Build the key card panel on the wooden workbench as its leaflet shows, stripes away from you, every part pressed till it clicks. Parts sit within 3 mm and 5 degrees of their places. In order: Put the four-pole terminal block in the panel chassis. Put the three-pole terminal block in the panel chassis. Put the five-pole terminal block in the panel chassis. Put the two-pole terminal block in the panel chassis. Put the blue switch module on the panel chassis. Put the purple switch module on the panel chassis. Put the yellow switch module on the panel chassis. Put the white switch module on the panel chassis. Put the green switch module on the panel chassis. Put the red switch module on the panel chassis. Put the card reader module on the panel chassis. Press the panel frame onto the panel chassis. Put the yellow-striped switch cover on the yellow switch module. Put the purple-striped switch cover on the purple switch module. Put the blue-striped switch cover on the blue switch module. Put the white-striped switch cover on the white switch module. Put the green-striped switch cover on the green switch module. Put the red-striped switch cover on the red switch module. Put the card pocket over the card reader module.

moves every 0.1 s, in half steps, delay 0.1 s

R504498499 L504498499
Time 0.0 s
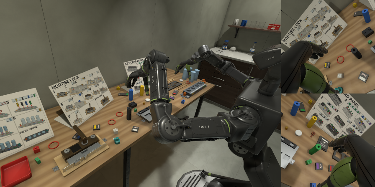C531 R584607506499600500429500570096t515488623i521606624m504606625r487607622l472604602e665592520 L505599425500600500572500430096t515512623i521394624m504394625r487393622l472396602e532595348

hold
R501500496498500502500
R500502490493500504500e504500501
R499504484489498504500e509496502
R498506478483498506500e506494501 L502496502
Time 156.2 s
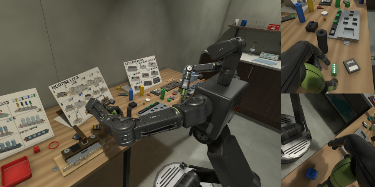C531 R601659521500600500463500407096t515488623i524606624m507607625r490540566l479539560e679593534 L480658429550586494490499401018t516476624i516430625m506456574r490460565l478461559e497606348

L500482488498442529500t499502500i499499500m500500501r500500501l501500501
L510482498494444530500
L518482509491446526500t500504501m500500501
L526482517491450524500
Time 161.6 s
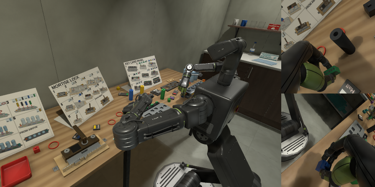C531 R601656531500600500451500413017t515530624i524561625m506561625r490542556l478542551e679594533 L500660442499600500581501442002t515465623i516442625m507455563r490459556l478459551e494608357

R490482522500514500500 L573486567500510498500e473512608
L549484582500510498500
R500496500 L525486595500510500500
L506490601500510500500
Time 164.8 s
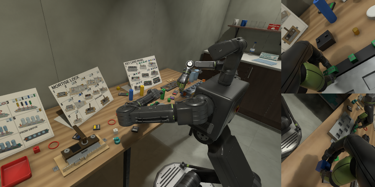C531 R599653535500600500443500418016t514530624i523561625m507562625r490543556l478542551e679593533 L513672479497600502572504431002t515465623i516443624m507455563r490457556l478458551e492620395

L500500498498500498500
Rt503520494m499490496
L500502498
hold
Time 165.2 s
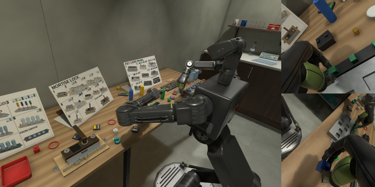C531 R599653536500600500443500418017t515530624i523561625m506561625r490543556l478542551e679593533 L513671479497600501572503431002t515466624i516443625m507455563r490457556l478458551e492620395

hold
L499500496
L499496496
hold
hold
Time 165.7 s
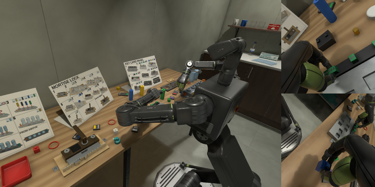C531 R599653536500600500443500418017t515529624i523561625m506561625r490543556l478542551e679593533 L513671479497600501572503431002t516466624i516443625m507455563r490457556l478458551e492619395

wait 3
L499496496
hold
Lt501480493i504519492
hold
L499496496
L502496498500500500500t500485495i499516494
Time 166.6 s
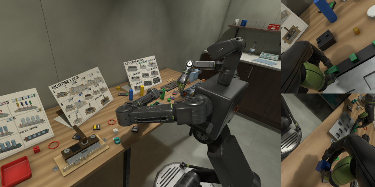C531 R599653536500600500443500418017t515529624i523561625m506561625r490543556l478542551e679593533 L512671478497600501573503431002t518465624i521442625m507455562r490457556l478458551e492619395

Lt499495499i498506498
Lt499501500i499499500
Lt499503500i500497500
hold
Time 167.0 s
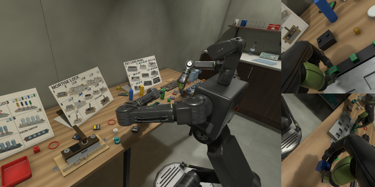C531 R599653536500600500443500418017t515529624i523561625m506561625r490543556l478542551e679593533 L512671478497600501573503431004t517467624i520440626m507455562r490457556l478458551e492619395

hold
hold
hold
R497498495500502500500 Lt499501500i498498500m500501505r500502504l500501501
R486498480500512500500 Lt499502500i497498500m500501506l501502505
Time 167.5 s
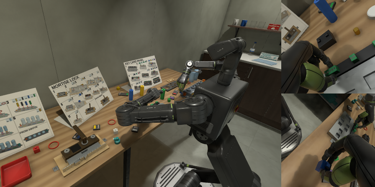C531 R599653536500600500443500418017t515529624i523561625m506561625r490543556l478542551e679593533 L513671478497600501573503431007t517469624i519439625m507455563r490457556l478458551e492619395

R470496463500526500500 Li497498500m500500506r500502507l500501504
R452496444502544500500 Lt499501500i498499500m500500506r500500504l500501503
R441498432502554500500 Lm500500502r500500502l500500502
R439496429500556500500e485484505 Lm500500502r500500502
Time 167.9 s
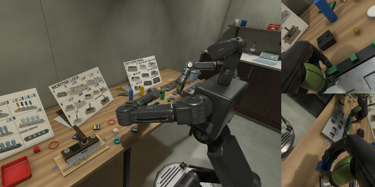C531 R591653527501600501425501434016t515529624i523561625m506561625r490543556l478542551e679593533 L512671478497600501573503431009t516470624i516436625m507456571r490459563l478460556e492619395

R441496432500554500500 Lm500500502l501500502
R447496437500550502500 L500492498r500500502
R451496441500544502500 L500482498m499500502r500500502l500500502
R452496442500542500500 L500476498
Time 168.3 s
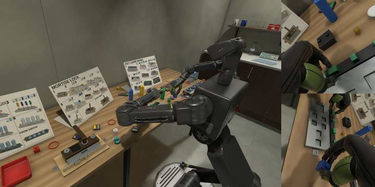C531 R578653513501600500405501468016t515529624i523561625m506561625r490543556l478542551e671588536 L512670478497600501573503431009t515470624i516436625m507456573r490459565l479460558e492619395

R452498444500544500500e431498520 L497470496m500500501
R452498442500546500500e421520522 L494460491
R450498443500548500500e400528518 L491452486l501501501
R442500436500554500500e367520511 L478444472500500498500
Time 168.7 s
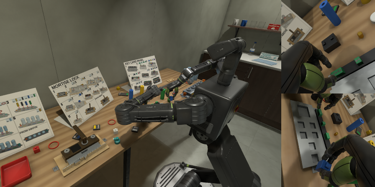C531 R567653501501600500400501501016t515529624i523561625m506561625r490543556l478542551e653590540 L511663477497600501573503431009t515470624i516436625m506456574r490459566l478460559e491614393

R432500426500560502500 L460436455
R429502421502564502500 L452436442500500498500
R429506421502564500500 L451436439e499458423
R437516429502558500500 L454440444498500498500
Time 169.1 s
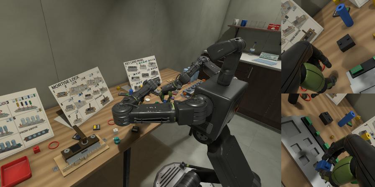C531 R552654485500600500410500544016t515529624i523561625m506561625r490543556l478542551e613592535 L503649467498600501573502431009t515470624i516436625m506456574r490459566l479461560e489606378

R447526439502550500500 L460446453
R470534463500532500500e425526450 L471458467500500498500
R491536486500512502500 L481468475500500498500
R502526500 L491482487
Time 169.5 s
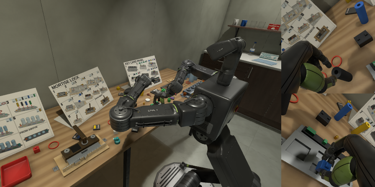C531 R542660474501600500428501570016t515529624i523561625m506561625r490543556l478542551e595598524 L494639458500600501573500431009t515470624i516436625m506456574r490459566l479461560e490601367

R504510501500500500500
L502496500
hold
hold
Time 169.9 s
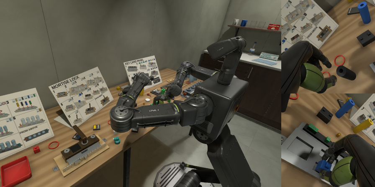C531 R542663474500600500428500570016t515529624i523561625m506561625r490543556l478542551e595599524 L493638457500600500573500431009t515470624i516436625m506456574r490459566l479461560e490601367

hold
L504498501
R505498503 L507500503
L505500503
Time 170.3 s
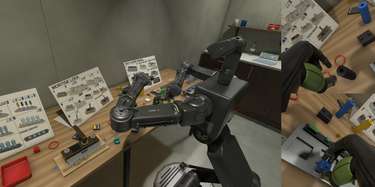C531 R542662474501600500428500570016t515529624i523561625m506561625r490543556l478542551e595599524 L493638457500600500573500431009t515470624i516436625m506456574r490459566l479461560e490601367

hold
hold
hold
R502500500500500502500
R500504500503498505500
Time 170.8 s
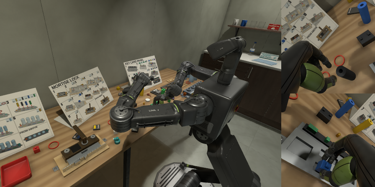C531 R542663474500600500428500570016t515529624i523561625m506561625r490543556l478542551e595599524 L493638457500600500573500431009t515470624i516436625m506456574r490459566l479461560e490601367

R500506500503498505500
R502508500
R502510502
R502510502
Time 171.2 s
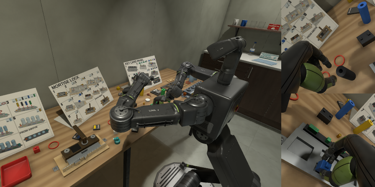C531 R542665474498600502428497569016t515529624i523561625m506561625r490543556l478542551e595601524 L493638457500600500573500431009t515470624i516436625m506456574r490459566l479461560e490601367

R502508500
R502508500
R502508500
R504510499
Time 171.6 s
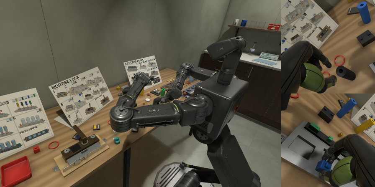C531 R542667474498600502428497569016t515529624i523561625m506561625r490543556l478542551e595602523 L493638457500600500573500431009t515470624i516436625m506456574r490459566l479461560e490601367

R504512501498500500500
R504514501498500502500
R504514501498500502500
R505518503496500501500
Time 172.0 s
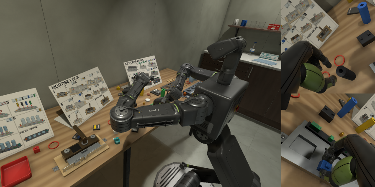C531 R542668474496600501428497569016t515529624i523561625m506561625r490543556l478542551e595603524 L494638457500600500573500431009t515470624i516436625m506456574r490459566l479461560e490601367

R505520503496500501500
R507522503 L502498502
R504522501498500502500e500508500
R504526501
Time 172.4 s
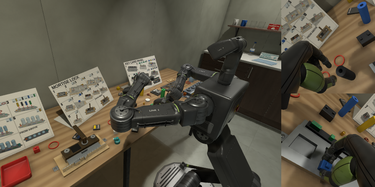C531 R542670474494600499428496569016t515529624i523560625m506560624r490543556l478542551e597604525 L494638457500600500573500431009t515470624i516436625m506456574r490459566l479461560e490601367

R502498500
hold
R502502500
hold
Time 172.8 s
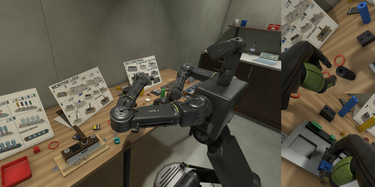C531 R542669474494600498428497569016t515529624i523560625m506560625r490543556l478542551e597604525 L493638457500600500573500431009t515470624i516436625m506456574r490459566l479461560e490601367

hold
hold
R504498501498500500500
R504494501
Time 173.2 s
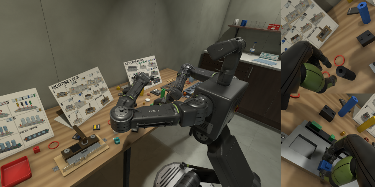C531 R542669474494600498428497569016t515529624i523561625m506560625r490543556l478542551e597604525 L493638457500600500573500431009t515470624i516436625m506456574r490459566l479461560e490601367

R504494499
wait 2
Lt500502501i499497501m500500501
Rt502521493i499490497m500490495 Lt499510502i500487502m499499510
Lt499524502i502474502m498488533
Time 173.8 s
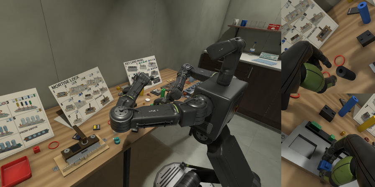C531 R542669474494600498428497569017t515529624i523561625m506561625r490543556l478542551e597604525 L493638457500600500573500431012t515472625i515434626m506456575r490459566l479461560e490601367

Lt500534499i506467499m497460547
Lt501531497i506474497m500441537
Li506484497m502456516
Lm503474502
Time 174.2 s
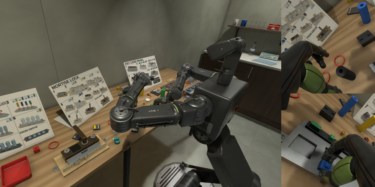C531 R542669474494600498428497569017t515529624i524561625m507561625r490543556l478542551e597604525 L493638457500600500573500431089t515508624i521399626m504409626r490459566l479461560e490601367

hold
Lm500495500
R502498500
hold
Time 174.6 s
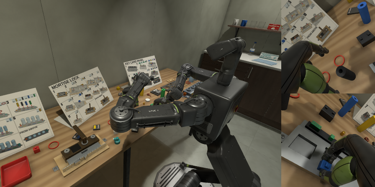C531 R542669474494600498428497569016t515529624i524561625m507561625r490543556l478542551e597604525 L494638457500600500573500431096t515512623i523396625m506394626r490459566l479461560e490601367

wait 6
Rt502515496i499493498m499493497
Rt500504499i500498499m500498499
Rt500499500i500501500m500501500
Rt500497500i500503500m500503500
Rt500495500i500506500m500506500
Ri500506500m500507500r500499502l500499501
Rt500499500m500504500r500498506l501498505
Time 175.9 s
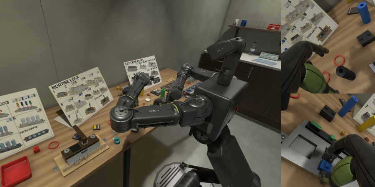C531 R542669474494600498428497569026t515525625i524566625m507566625r490543556l478542551e597604525 L493638457500600500573500431096t515512623i523396625m506394626r490459566l479461560e490601367

Rt500501500i500501500r500499505l501499504
R502494502r500497504l501499506
R504478501t500501500r500498504
R503460504t500494500i500507500m500507500l500499504
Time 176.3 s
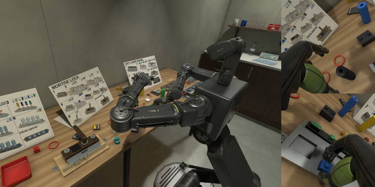C531 R542668474494600498428497569029t515525625i524568626m507569625r490540562l479540557e597603525 L493638457500600500573500431096t515512623i523396625m506394626r490459566l479461560e490601367

R503450516l500500502
R503446536r500501501
R503450565500500498500r500501501
R501456587r500501501e569462537
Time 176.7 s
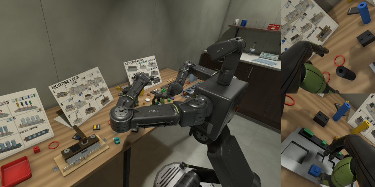C531 R542658480494600498428497569041t515519625i524575626m507575625r490540565l478539559e605596530 L493638457500600500573500431096t515512623i523396625m506394626r490459566l479461560e490601367

R501462596502502498500
R503462597502502498500r500500501
R503462597
R501462598502500498500
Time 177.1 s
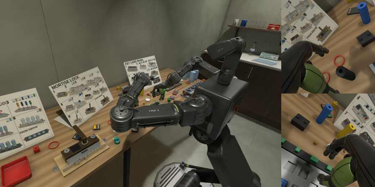C531 R542649502497600499428499570042t515519625i524575626m507575625r490540566l478539559e621590537 L493638457500600500573500431096t515512623i523396625m506394626r490459566l479461560e490601367

R501464598
R501464598502502498500e551484510
R502468589e540486506
R503470577e531490504
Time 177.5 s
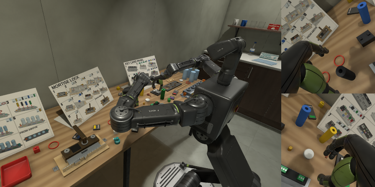C531 R542642523499600499429500570042t515519625i524575626m507575625r490540566l478539559e632587539 L494638457500600500573500431096t515512623i523396625m506394626r490459566l479461560e490601367

R504476558502500498500
R502484538
R500492520
R501496506
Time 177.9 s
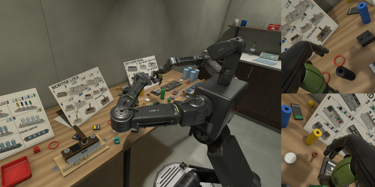C531 R543638535500600500429500570042t515519625i524575626m507575625r490540566l478539559e635586540 L494638457500600500573500431096t515512623i523396625m506394626r490459566l479461560e490601367

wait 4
R502498498
hold
R502498498
hold
